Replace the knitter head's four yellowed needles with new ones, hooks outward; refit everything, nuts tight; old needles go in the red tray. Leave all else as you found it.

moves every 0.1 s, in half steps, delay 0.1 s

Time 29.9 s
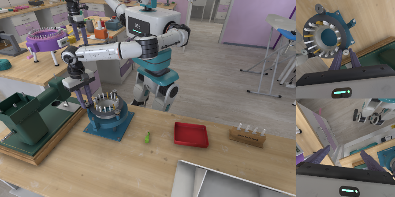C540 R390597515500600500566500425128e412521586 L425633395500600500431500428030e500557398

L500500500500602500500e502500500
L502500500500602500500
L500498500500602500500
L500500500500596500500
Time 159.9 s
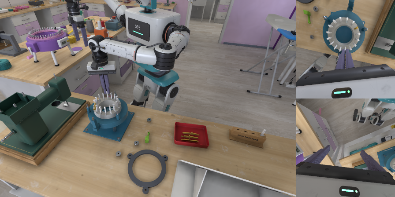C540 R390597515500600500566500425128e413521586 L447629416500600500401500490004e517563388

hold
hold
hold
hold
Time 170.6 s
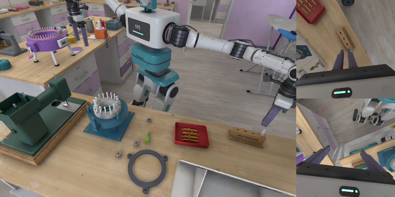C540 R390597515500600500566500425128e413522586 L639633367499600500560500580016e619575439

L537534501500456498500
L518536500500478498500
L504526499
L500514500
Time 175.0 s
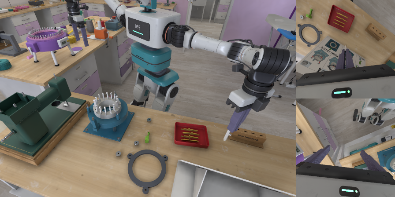C540 R390597515500600500566500425128e413522586 L571608337501600500594499534004e596565402

L381484488500526500500
L380484492500526500500
L381484498498528500500
L383486506500528502500
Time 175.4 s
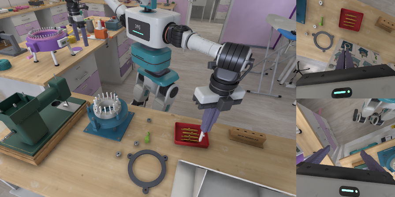C540 R390597515500600500566500425128e413522586 L545604334500600500599499513004e581565392

L382486512500526502500
L381486518500526500500e432488475
L382486524500526500500
L384486530500526502500e431488484
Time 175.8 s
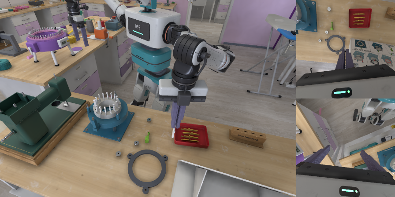C540 R390597515500600500566500425128e413522586 L519601338501600500600499492004e565563386

L387490536500526502500e434480487
L387488538500526500500e438470495
L388488543500526502500e436468497
L389492547500528502500e428480498
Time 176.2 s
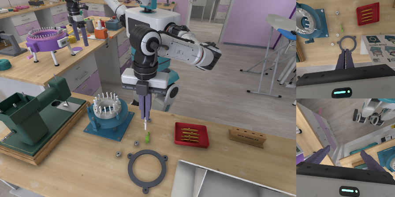C540 R390597515500600500566500425128e413522586 L493598346501600500596499473004e550557384

L390494551500530502500e427480503
L393496557500530500500e428478509
L398498562498532500500e429484511
L402502567500534502500e427490513
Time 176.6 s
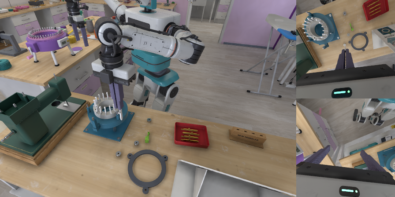C540 R390597515500600500566500425128e413522586 L469597358501600500587499451004e533553385

L407508574500536502500
L412512579500538502500
L418514586500540502500
L424520589500542500500
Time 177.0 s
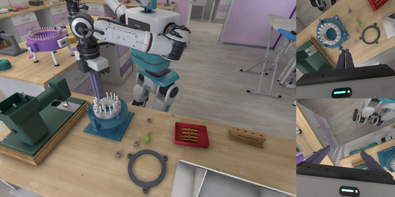C540 R390597515500600500566500425128e413522586 L449599375500600500570500429004e518553389

L431534584500538500500
L439546572500532502500e455512520
L464558542502520502500e479518508
L488562513e497530496
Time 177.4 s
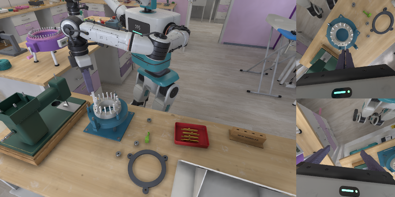C540 R390597515500600500566500425128e413523586 L436606391500600499550499413004e509555393

L500550500
L502532500
L500514500
hold
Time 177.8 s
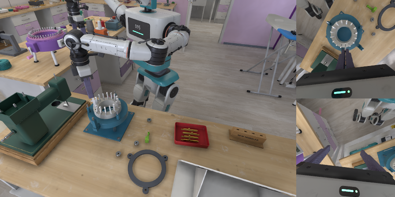C540 R390597515500600500566500425128e413522586 L435617393500600501547501412004e509561392

hold
hold
L502506500
L502512502
L502516502
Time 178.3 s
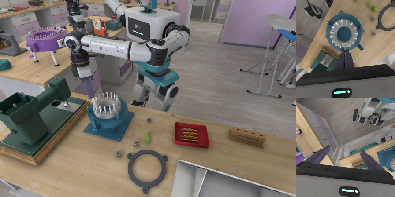C540 R390597515500600500566500425128e413522586 L435618393500600500548500412004e509561392

L502516500
L500510500
hold
hold
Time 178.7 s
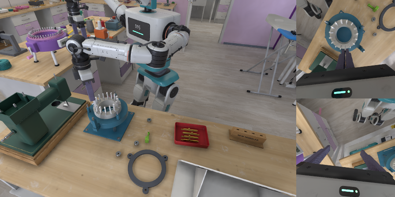C540 R390597515500600500566500425128e413522586 L435621393500600500548500412004e510563392

L500500500
hold
L500508500
L500520500
L500534500
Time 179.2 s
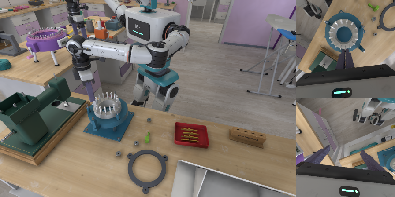C540 R390597515500600500566500425128e413522586 L435623393500600500548500412004e510564392

L500540500
L500534500
L502526500500500500510
L502512500500500500508
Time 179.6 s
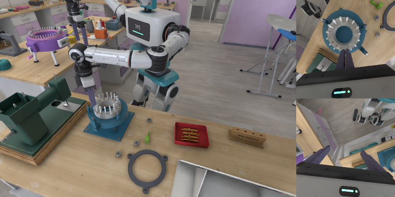C540 R390597515500600500566500425128e413522586 L435629393499600500548500412004e510567391

L500508500
hold
hold
hold
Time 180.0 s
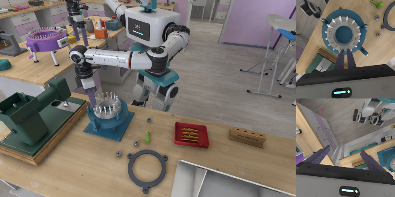C540 R390597515500600500566500425128e413522586 L435630393500600500548500412012e510568392

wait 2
L500490500
L502476500
L502454498500502500500
L508438490500506500527
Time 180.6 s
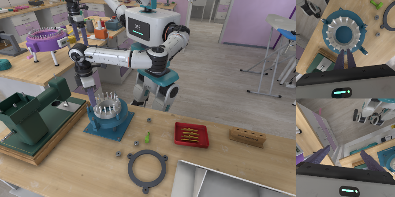C540 R390597515500600500566500425128e413522586 L435627393500600500547500412012e510565391

L534444466500526500500e532466487
L563460438500546498500
L580482422500558498500
L583502418500562500500
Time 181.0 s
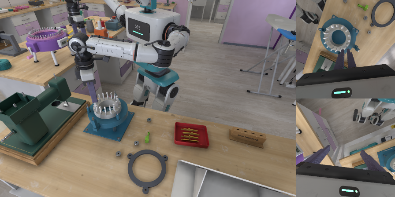C540 R390597515500600500566500425128e413523586 L442617385500600500530500405013e517561389

L581526420500560500500
L576546425500558500500
L571564428500554498500
L567572431500550498500e552522493
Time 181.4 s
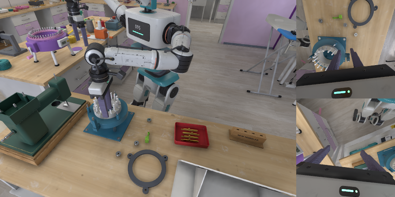C540 R390597515500600500566500425128e413523587 L462623366499600500479500402039e536566384

L566572433500550500500
L566570435498550500500
L558580443498542500500
L544588456498534500500
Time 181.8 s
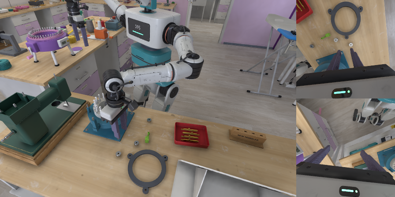C540 R390597515500600500566500425128e413523587 L477639351500600500445500417039e545572383

L523584475498520500500
L507572493
L500552500
L500532500
